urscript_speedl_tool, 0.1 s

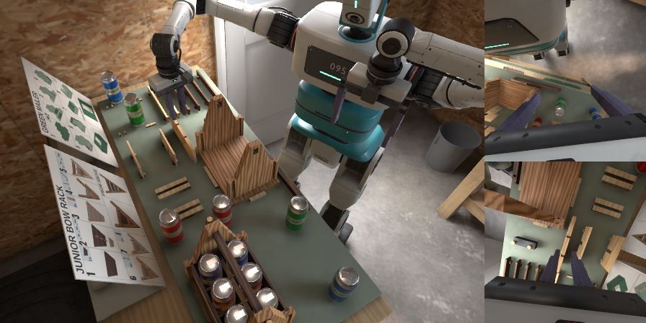R -215 799 847, 0 100 1, -79 1 -61, 28. L 303 633 613, 0 100 0, 80 0 -59, 128. Base. Camera 967, 0 78 62, 100 0 0

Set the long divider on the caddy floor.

speedl(in_tool([-0.002, 0.003, 0.122, -0.03, 0.04, 0.42]), a=5) # right
rq_move(199) # right
speedl(in_tool([0.000, 0.000, 0.000, 0.00, 0.00, 0.00]), a=5) # left
rq_move(0) # left
set_base([0.000, 0.000, 0.00])
